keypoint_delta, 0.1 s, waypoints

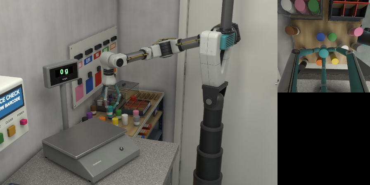R -167 774 1840, 0 100 0, 70 0 -71, 31, tips 0 -22 199, 18 11 199, -19 11 199. Base. Camera 878, 0 35 94, 100 0 0

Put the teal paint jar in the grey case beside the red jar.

R528446548513501492489501510t500514496i484490494m517490494 B500500500
